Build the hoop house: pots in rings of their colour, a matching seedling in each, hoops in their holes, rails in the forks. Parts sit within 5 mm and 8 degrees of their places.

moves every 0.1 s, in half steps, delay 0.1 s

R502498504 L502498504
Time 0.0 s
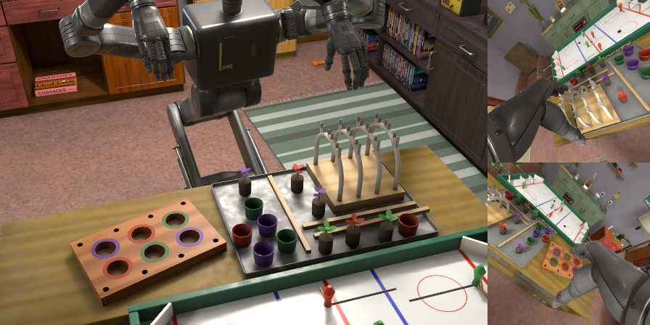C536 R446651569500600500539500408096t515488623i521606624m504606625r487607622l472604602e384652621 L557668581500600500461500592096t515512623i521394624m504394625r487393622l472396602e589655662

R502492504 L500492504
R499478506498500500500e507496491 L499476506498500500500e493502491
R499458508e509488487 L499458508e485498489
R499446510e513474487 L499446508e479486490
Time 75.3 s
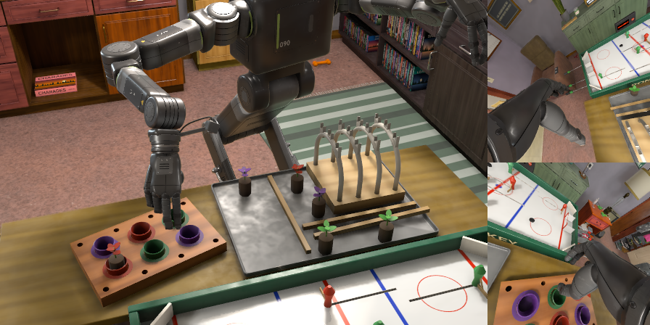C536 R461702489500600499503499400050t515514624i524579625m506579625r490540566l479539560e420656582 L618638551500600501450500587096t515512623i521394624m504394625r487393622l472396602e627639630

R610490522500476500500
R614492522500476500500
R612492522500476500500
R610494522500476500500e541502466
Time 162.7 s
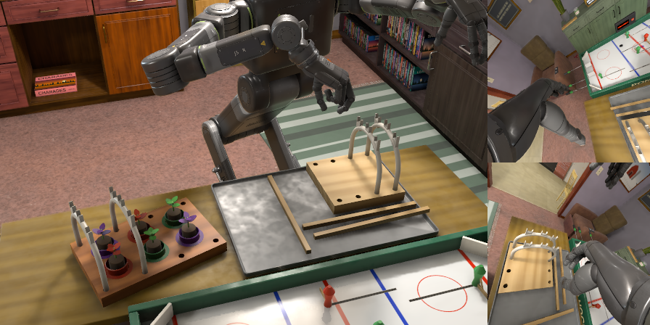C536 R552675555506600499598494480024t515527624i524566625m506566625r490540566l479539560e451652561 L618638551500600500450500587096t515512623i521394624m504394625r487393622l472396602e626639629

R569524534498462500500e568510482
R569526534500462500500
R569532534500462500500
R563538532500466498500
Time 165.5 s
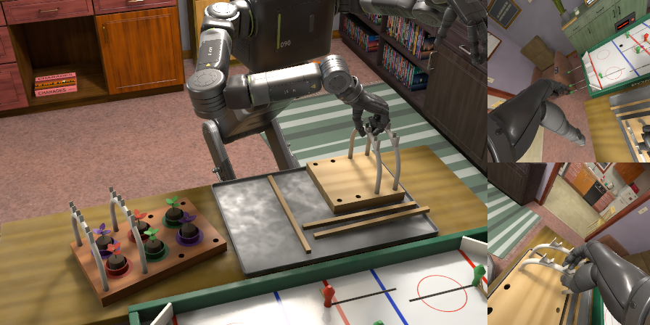C536 R577700566505600502596494527013t515532624i524560625m506561625r490540566l479539560e475665557 L618638551500600500450500587096t515512623i521394624m504394625r487393622l472396602e626639629

Rt500499500i500499500m500496500
Rm500496500
Rt500502500i499498499m501500500
Rt500508498i499495499m500500499r500500499l500500499
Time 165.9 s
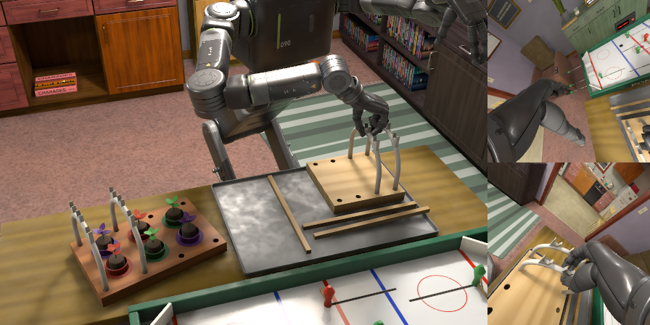C536 R577700566505600502596494527011t515531624i524557626m506557625r490540566l479539560e475665557 L618638551500600500450500587096t515512623i521394624m504394625r487393622l472396602e626639629

Rt501513497i499494498m500498498r500500497l501500497
R500490502t501513496i499493498m499496498
R500472502m500495498r500500497
R498452502r500500497l501500497
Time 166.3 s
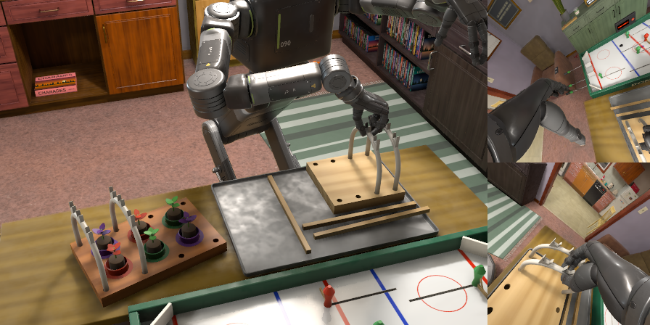C536 R577699566505600502596494527008t515534624i524557626m506557625r490540563l479539557e475665556 L618638551500600500450500587096t515512623i521394624m504394625r487393622l472396602e626639629

R496440502500502500500t501511497i498492497
R482432496500510500500r500500497
R463424487500524500500r500500497l500500498
R444430479500534500500
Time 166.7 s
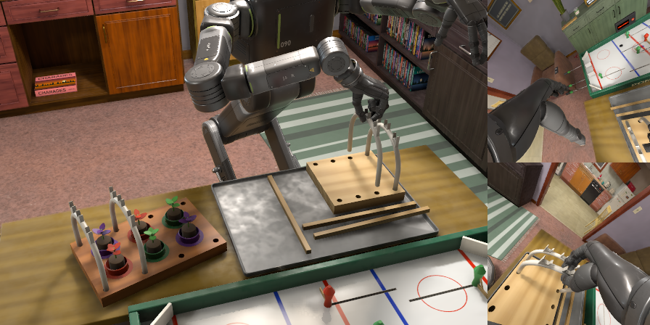C536 R575689565506600502597494524008t515534624i524556626m507557625r491540561l480539555e475660556 L618638551500600500450500587096t515512623i521394624m504394625r487393622l472396602e626639629

R438440476500538500500i499494498r500501498l500500498
R438450474500538500500
R438454474500540500500e438468514
R438458476500540500500r499501499l500501499
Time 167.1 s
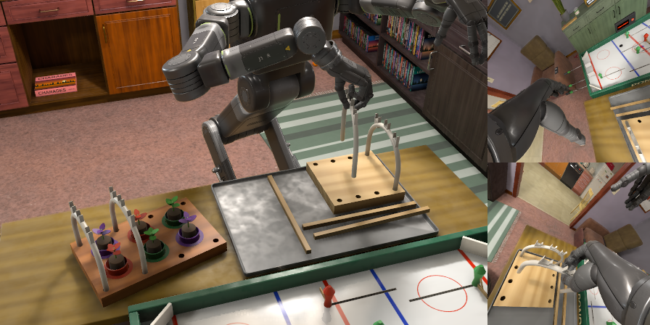C536 R562675559506600500600494495008t515534624i524556626m507557625r491540558l479539553e463654557 L618638551500600500450500587096t515512623i521394624m504394625r487393622l472396602e626639629

R438460476500540500500
R438464476500538502500
R440466476500538502500r500501499l500501499
R440470476500540502500
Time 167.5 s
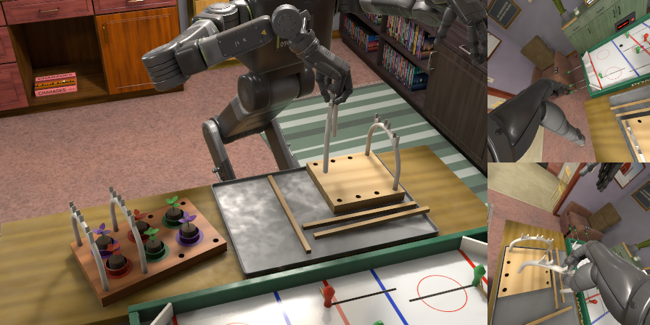C536 R549668554506600498594494467008t515534624i524556626m507557625r490541557l479540552e451649561 L618638551500600500450500587096t515512623i521394624m504394625r487393622l472396602e626639629

R440474476500540500500
R438474474500540500500r500501499l500501499
R438476476498538502500
R440480476500538502500
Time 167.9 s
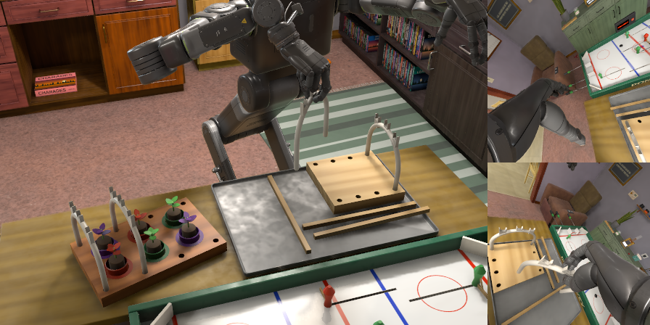C536 R536663548505600497581494442008t515534624i524556626m507557625r490542556l478541551e442647566 L618638551500600500450500587096t515512623i521394624m504394625r487393622l472396602e626639629

R440484476500538500500
R440486476500540500500
R440488476500538502500
R440490476500538502500
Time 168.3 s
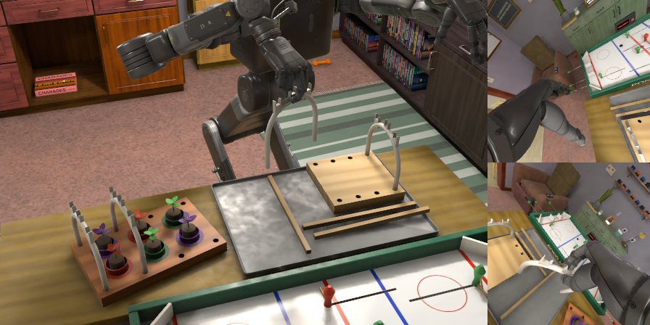C536 R523660542504600496562494422008t515534624i524556626m507557625r490543556l478542550e435646570 L618638551500600500450500587096t515512623i521394624m504394625r487393622l472396602e626639629

R440492474500540502500e472496522
R440496476500540500500
R438498476500540500500t503512496
R438502476500538502500
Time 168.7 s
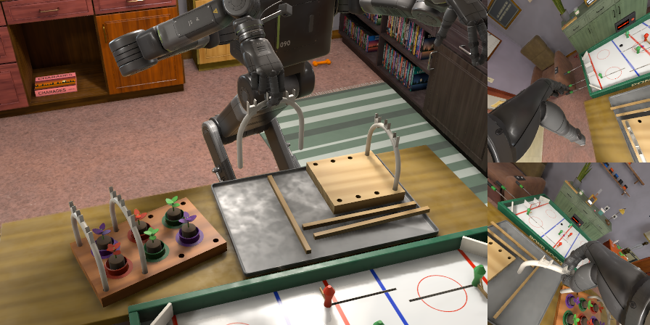C536 R510660537503600495538494408008t515534624i524556626m507557625r490543556l478542550e429645574 L618638551500600501450500587096t515512623i521394624m504394625r487393622l472396602e626639629

R440504476498538502500
R440506476498540502500
R440508476500540500500
R440512474500540500500
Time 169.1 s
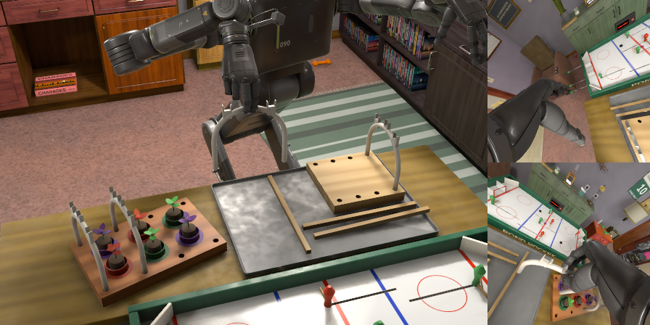C536 R497661531501600494511494401008t516534624i524557626m507557625r490543556l478542550e425647577 L618638551500600500450500587096t515512623i521394624m504394625r487393622l472396602e626639629

R438516474500540500500
R438518476500538502500
R440520476500538502500
R440522476500540500500
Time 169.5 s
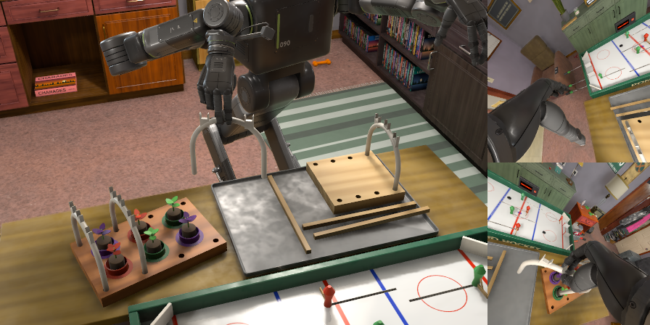C536 R484665526499600494483494402008t516534624i524557626m507557625r490543556l478542550e422648580 L618638551500600500450500587096t515512623i521394624m504394625r487393622l472396602e626639629

R440524476500540500500
R438528476500540502500
R440530476498538502500
R440534474498538500500
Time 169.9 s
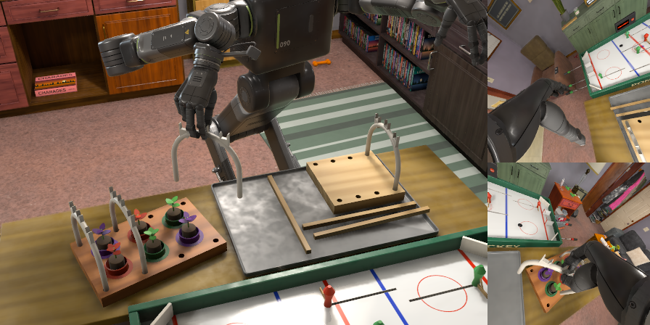C536 R471671520497600495456495410008t516534624i524557626m507557625r490543556l478542550e420650583 L618638551500600500450500587096t515512623i521394624m504394625r487393622l472396602e626639629

R440536474500540500500
R438538476500540500500
R440542476500540502500t501511497i499492497
R440546476500538502500
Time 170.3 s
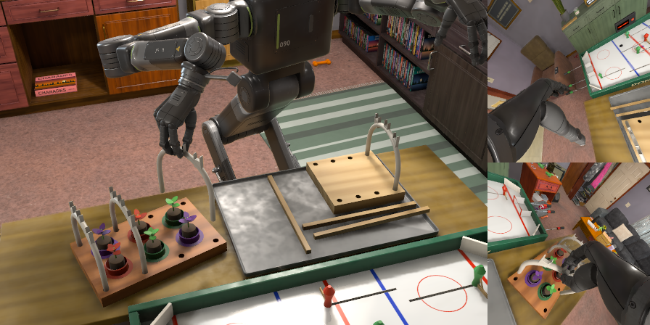C536 R460678515497600496435495424008t516534624i524557626m507557625r490543556l478542550e418652584 L618638551500600500450500587096t515512623i521394624m504394625r487393622l472396602e626639629

R442552477500536500500
R451554482498530500500
R469550489498520500500
R486532497500510500500
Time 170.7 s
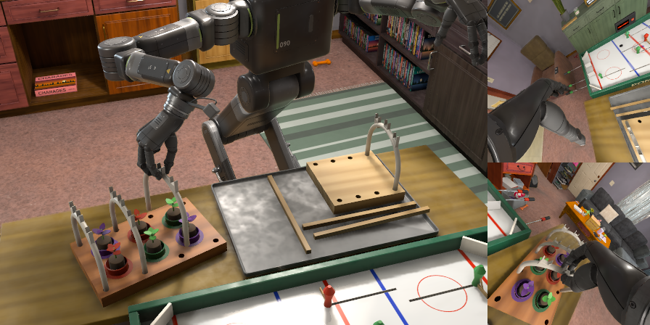C536 R447691510495600497417494444008t515533624i525556625m507557625r490543556l478542550e418653584 L618638551500600500450500587096t515512623i521394624m504394625r487393622l472396602e626639629

R496514500
R502500502
hold
hold
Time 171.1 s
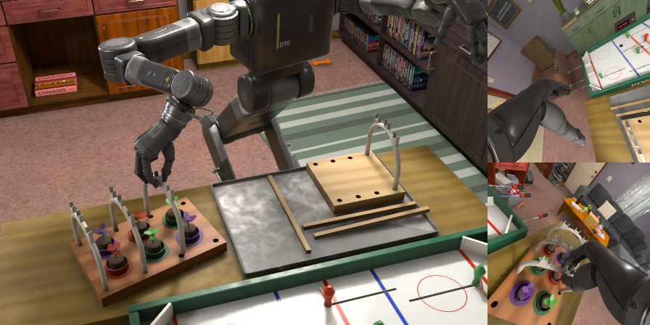C536 R446694509495600497416495446008t515533624i525556625m507557625r490543556l478542550e418654584 L618638551500600500450500587096t515512623i521394624m504394625r487393622l472396602e626639630

hold
hold
Rt503512497i498494498
hold
hold
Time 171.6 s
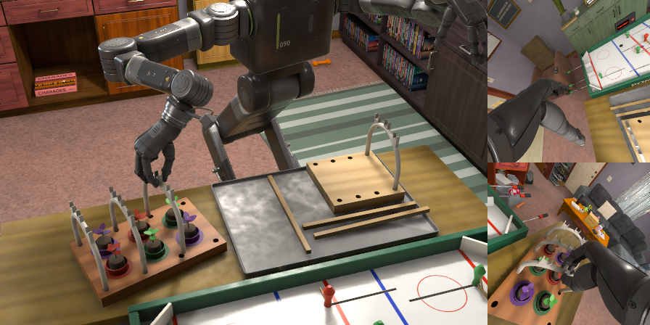C536 R446694509495600497416495446008t515533624i525556625m507557625r490543556l478542550e418654584 L618638551500600501450500587096t515512623i521394624m504394625r487393622l472396602e626639630

R502496504500504500500e500492496
R500498504500508500500
R500498502500510500500
R500502502502510500500
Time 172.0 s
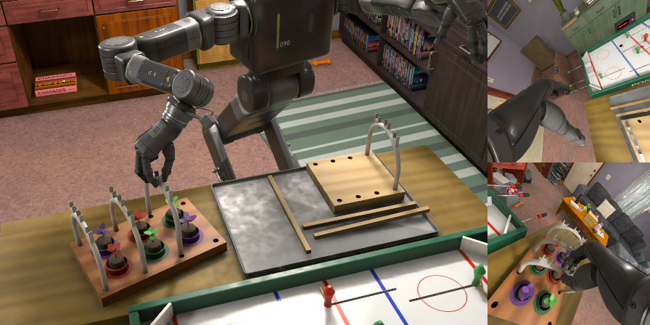C536 R446694509495600497415495448008t516534625i524556626m507557625r490543556l478542550e419653584 L618638551500600500450500587096t515512623i521394624m504394625r487393622l472396602e626639630

hold
hold
hold
R500496504498498498500
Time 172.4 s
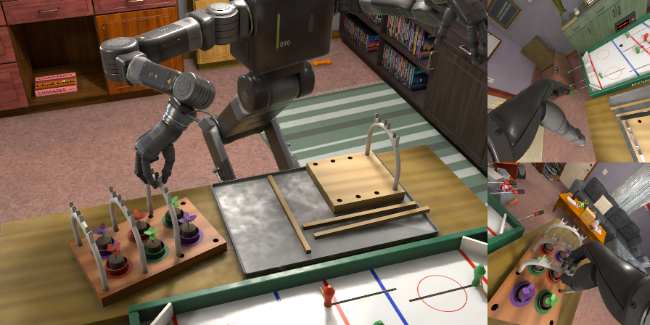C536 R446695509495600499412495452008t516534625i524556626m507557625r490543556l478542550e420653582 L618638551500600501450500587096t515512623i521394624m504394625r487393622l472396602e626639630

R498496504498496498500
R498496504498494496500
R500498504
R500502504498496498500
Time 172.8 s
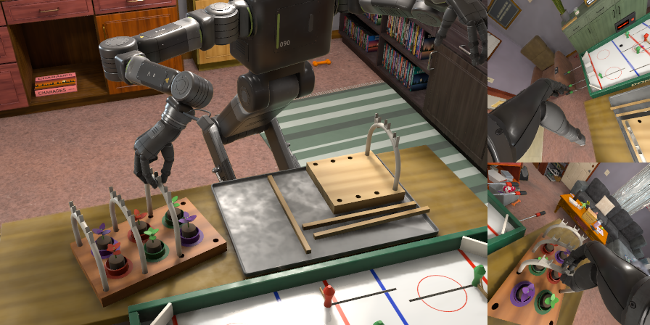C536 R446694509497600498413496450008t516534625i524556626m507557625r490543556l478542550e418653584 L618638551500600500450500587096t515512623i521394624m504394625r487393622l472396602e626639630

R502506502i498492497m499496499
R500508502500500500500
R500506504
R502502504
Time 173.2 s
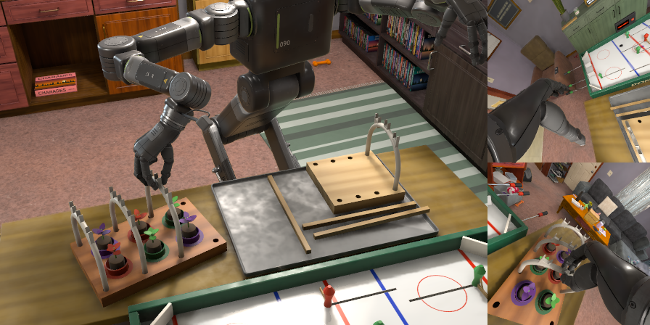C536 R446696509498600497414497449008t516534625i524556626m506557625r490543556l478542550e418653584 L618638551500600500450500587096t515512623i521394624m504394625r487393622l472396602e626639630

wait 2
R500498502
hold
Rt501506498i499496499m500498499
Rt501500500i500499500m500499500
R502496502t500499500i500501500m500501500
Rt500499500i500502500m500502500
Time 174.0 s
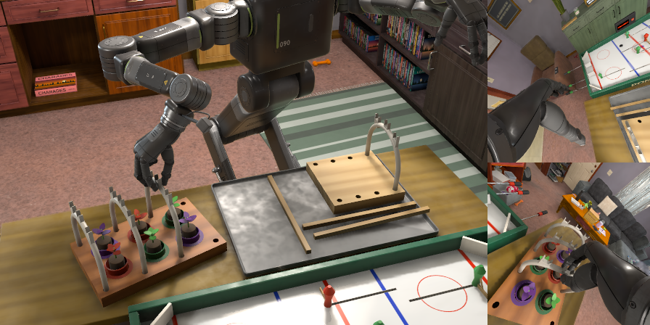C536 R446697509498600498414497449010t516532625i524557626m506557625r490543556l478542550e418653584 L618638551500600500450500587096t515512623i521394624m504394625r487393622l472396602e626639630

R500492502498500502500t500498500i500503500m500503500
R502488504498500504500t500498500i500503500m500503500
R502488504497500506500t499502500i500493500m500495500r500498510l501497509
Ri500493500m500495500
Ri499492499m500495500
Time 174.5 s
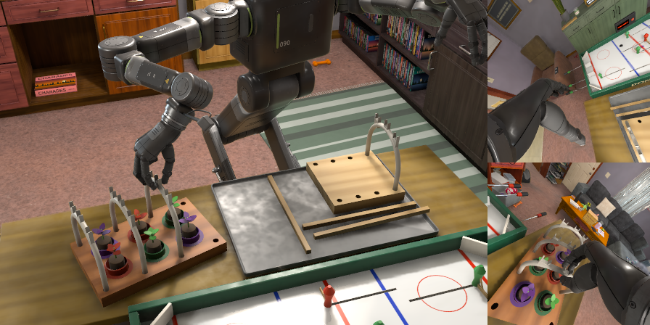C536 R446695509496600496414494449014t515530625i524559626m506560625r490542557l478541552e418653584 L618638551500600501450500587096t515512623i521394624m504394625r487393622l472396602e626639630

Ri499495499m500495500
Rt501506498m500498499
Rt501514495i498493497m500496497r500500498l500501498
Rt502522493i497490496m500494496r500500497l501500497
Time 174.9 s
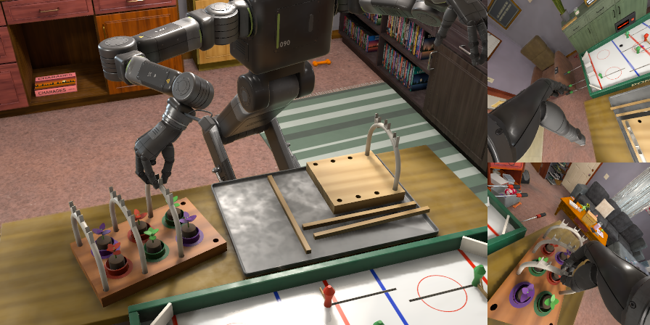C536 R446695509495600496414494449006t515532625i524553626m506553626r490541566l479539559e418653584 L618638551500600500450500587096t515512623i521394624m504394625r487393622l472396602e626639630

Rt502522492i497489495m499492495
Rt502520493m499492496r500500497l501500497
Ri497488495r500500497
Rl500500498
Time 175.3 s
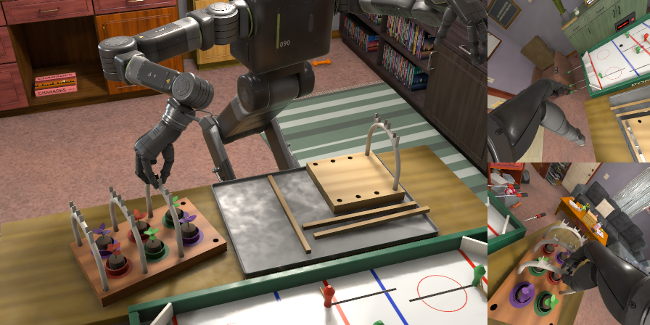C536 R446695509495600496414494449003t515535624i524553626m506554624r490540562l479539556e418653584 L618638551500600501450500587096t515512623i521394624m504394625r487393622l472396602e626639630

Rr500500497l500500498
R500500504
R500506502i498488495r500501497l500501498
R500512502
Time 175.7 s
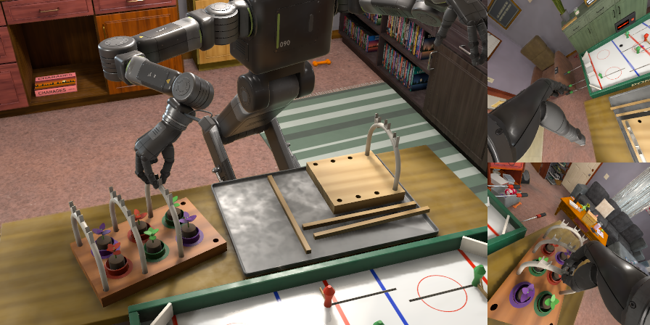C536 R446696509495600496414494449003t514535624i523553626m506554625r490540559l479539553e418653584 L618638551500600500450500587096t515512623i521394624m504394625r487393622l472396602e626639630

R502516502
R502518502r499501499l500501499
R500520502
R500518502
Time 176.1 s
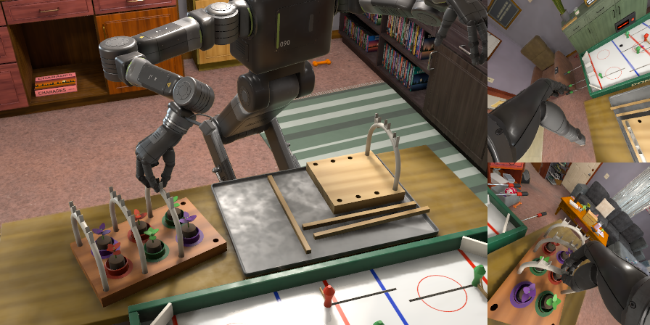C536 R446698509495600496414494449003t514535624i524553626m506553624r490542557l479541552e418654584 L618638551500600500450500587096t515512623i521394624m504394625r487393622l472396602e626639629

Rr500501499l500501499
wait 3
R500500502t501510497i499494498m500496498
R500496502t501500500i500499500m500499500
Rt500499500i500501500m500501500
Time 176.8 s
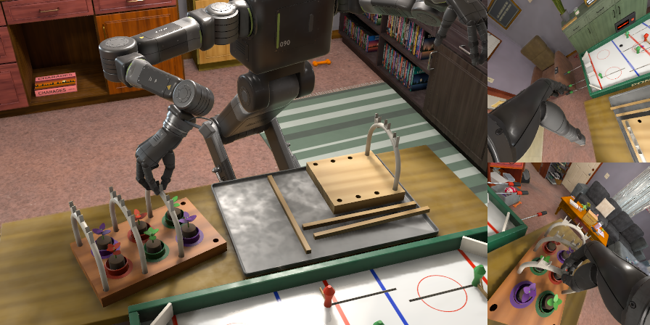C536 R446700509495600496414494449004t514534624i524553626m506554625r490543556l478542551e418654584 L618638551500600500450500587096t515512623i521394624m504394625r487393622l472396602e626639629

R502496502t500499500i499502500m500502500
Rt500499500i500503500m500503500
R502494502t500498500i500503500m500503500
R502478502t500492499i500513499m500509500r500499504l500499503
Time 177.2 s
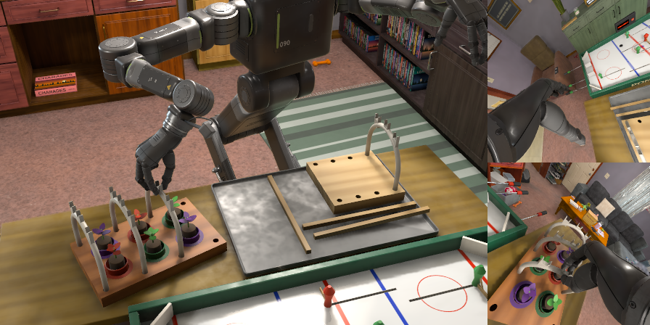C536 R446700509495600496414494449008t514532624i524555626m506556625r490543556l478542551e418654584 L618638551500600500450500587096t515512623i521394624m504394625r487393622l472396602e626639629

R504458504498498498500t500494500i500511499
R517434510498490498500t501497500i500508499r500497504l501498506
R531422517500482500500i500502500m501503500r500499505l500499503
R550428525500472502500m501502500r500499505l500500503
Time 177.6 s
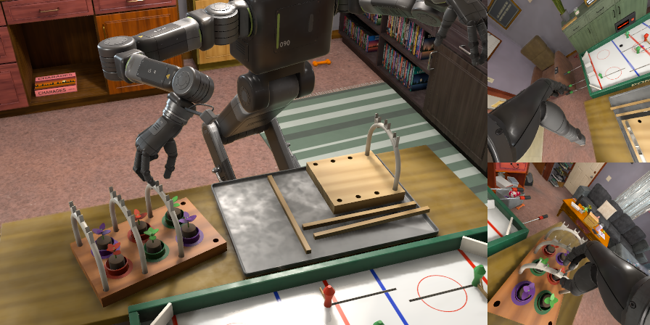C536 R448690510496600495417494445023t515527624i524566625m506564625r490540560l478540555e418653584 L618638551500600500450500587096t515512623i521394624m504394625r487393622l472396602e626639630

R562448530500466502500l500500502
R567460532500462500500
R568466530500462500500r500500502
R568470530500460500500l501500501
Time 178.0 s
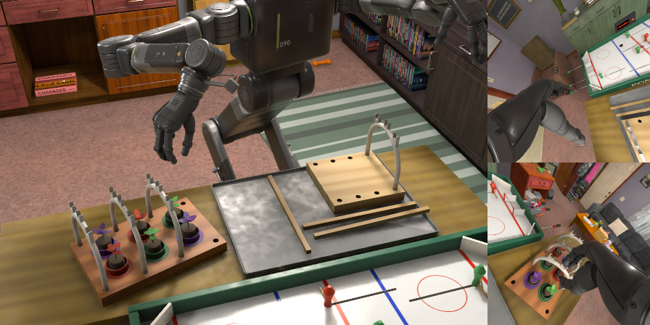C536 R460680515497600495432494427024t515527624i524566625m507566625r490540565l478540558e418652584 L618638551500600501450500587096t515512623i521394624m504394625r487393622l472396602e626639630

R567474532500460500500
R567476532502462500500
R565476532502462500500l500499501
R567478532500462498500e507490491
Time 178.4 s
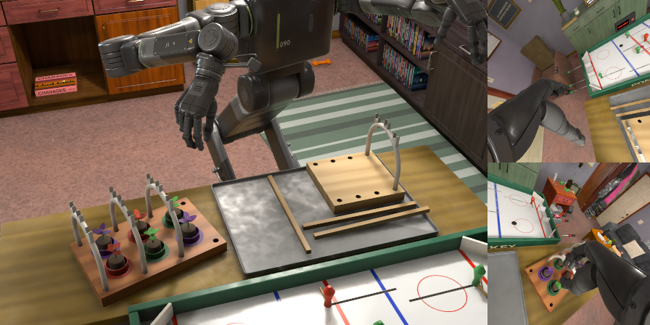C536 R474675521498600494455494411024t515527624i524566625m507566625r490540566l479540559e419651583 L618638551500600501450500587096t515512623i521394624m504394625r487393622l472396602e626639629

R567480532500462498500e509490491
R568482530500462500500e511492487
R568482530500460500500e511494485
R568484530500460500500e515492485
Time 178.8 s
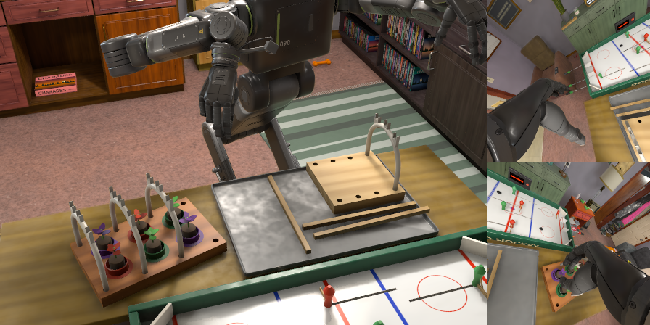C536 R488672527499600494481494402024t515527624i524566625m507566625r490540566l479539559e422649580 L618638551500600500450500587096t515512623i521394624m504394625r487393622l472396602e626639630

R567486532500462500500
R567488532500462500500
R567488532500462500500
R568490530500462498500
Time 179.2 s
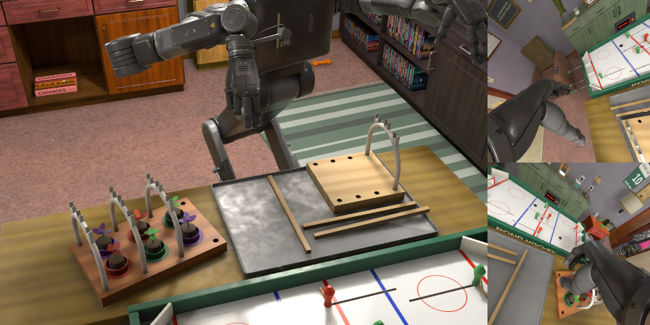C536 R502669533501600494508494401024t515527624i524566625m507566625r490540566l479539559e425648577 L618638551500600500450500587096t515512623i521394624m504394625r487393622l472396602e626639629

R567492532500462498500
R567494532500460500500
R567494532500460500500
R568496530500462500500e526490480
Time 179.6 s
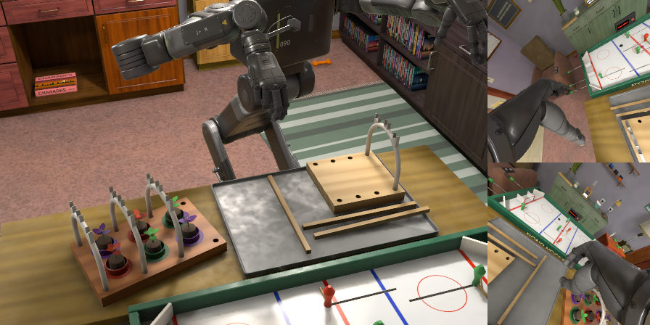C536 R516668539502600495536494407024t515527624i524566625m507566625r490540566l479539559e431647573 L618638551500600501450500587096t515512623i521394624m504394625r487393622l472396602e626639629

R568498530500462500500e528492480
R565500532500462500500
R565502532500462498500
R568502530500462498500
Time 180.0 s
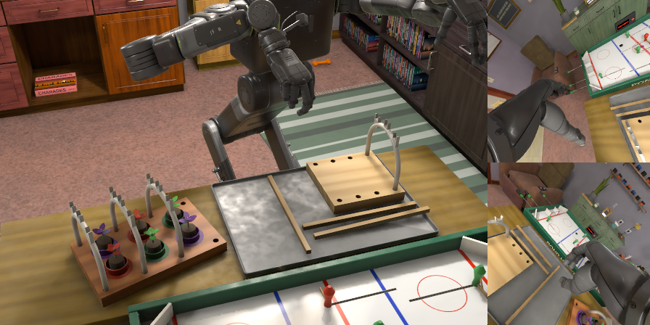C536 R529669545503600496559495420024t515527624i524566625m507566625r490540566l479539559e437646568 L618638551500600501450500587096t515512623i521394624m504394625r487393622l472396602e626639629

R568504530500462500500
R567506532500460500500
R568508530500462500500
R568510530500462498500
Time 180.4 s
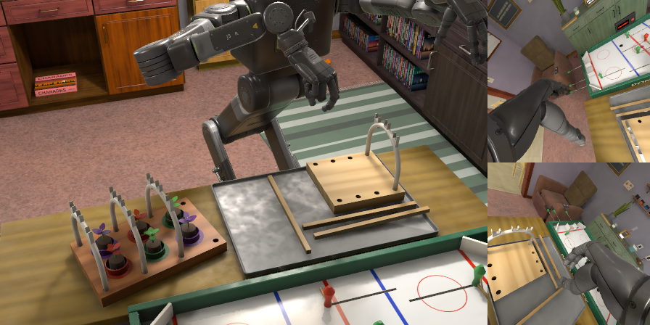C536 R543670550504600497579495439024t515527624i524566625m507566625r490540566l479539559e446647564 L618638551500600500450500587096t515512623i521394624m504394625r487393622l472396602e626639629

R567510532498462498500
R567512532498462500500e550504482
R567512532500462500500e554506483
R568516530500462500500e556508485
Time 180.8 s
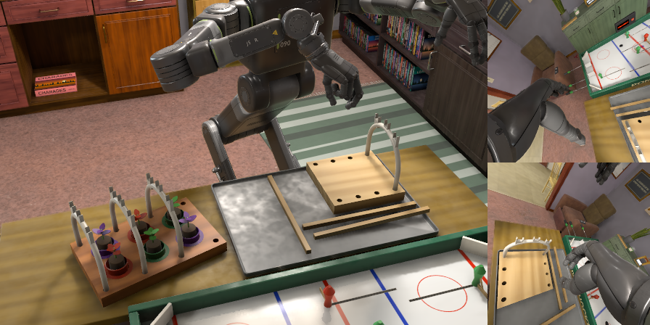C536 R557673556505600498593494463024t515527624i524566625m507566625r490540566l479539559e456648559 L618638551500600500450500587096t515512623i521394624m504394625r487393622l472396602e626639629

R566520530500462500500
R567518532500462498500
R567520532500462498500
R566522530500462500500
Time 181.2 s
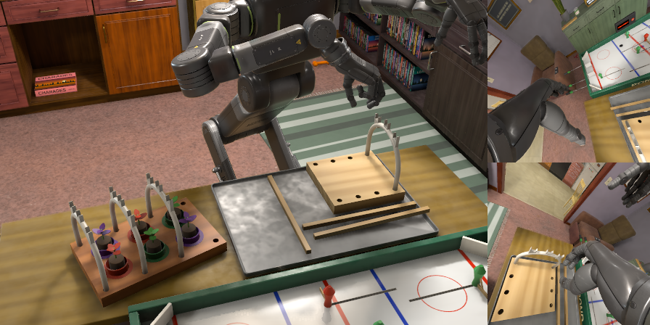C536 R571677562506600500599494490024t515527624i524566625m507566625r490540566l479539559e468651557 L618638551500600500450500587096t515512623i521394624m504394625r487393622l472396602e626639629

R566526530498462500500
R564532530498462498500
R560538528500466498500
R542540520500476500500
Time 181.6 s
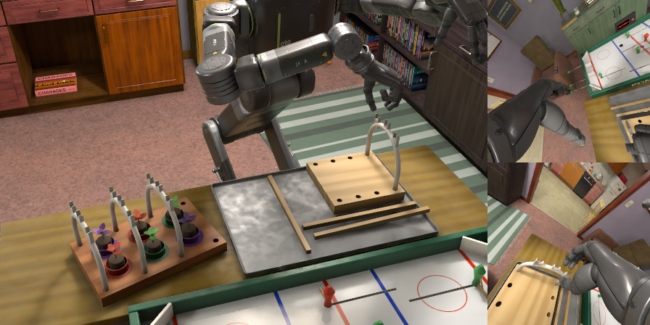C536 R585683568506600501598494517024t515527624i524566625m507566625r490540566l479539559e482655556 L618638551500600500450500587096t515512623i521394624m504394625r487393622l472396602e626639629

R525536514500486500500e526516502
R509522507
hold
hold
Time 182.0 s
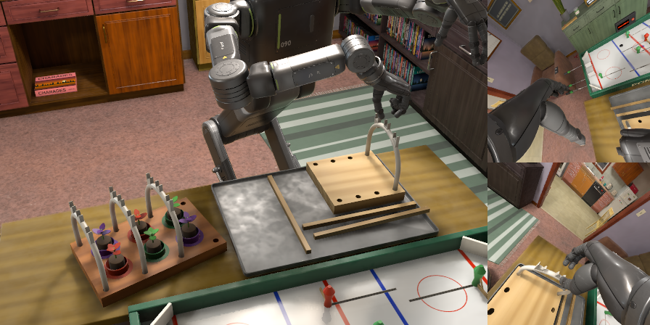C536 R590690570505600502596494526024t515527624i524566625m507566625r490540566l479539559e489659556 L618638551500600500450500587096t515512623i521394624m504394625r487393622l472396602e626639629

hold
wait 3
R498500502
hold
R498498502
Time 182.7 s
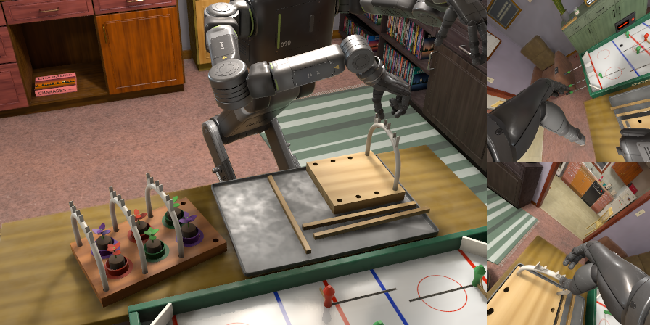C536 R590690570506600502596494526024t515527624i524566625m507566625r490540566l479539559e488659556 L618638551500600500450500587096t515512623i521394624m504394625r487393622l472396602e626639629

hold
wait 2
R498510500500498500500
R498522500
R498536500500498500500
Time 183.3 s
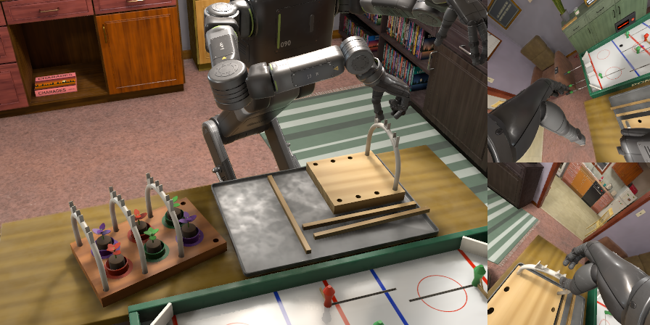C536 R589691570506600502596494526024t515527624i524566625m507566625r490540566l479539559e488659556 L618638551500600500450500587096t515512623i521394624m504394625r487393622l472396602e626639629

R500540500t500503500i500497500m500498500
R500536500t500505500i500495500m500496500
R500528502i500495500
R500514502t500504500i500495500m500496500
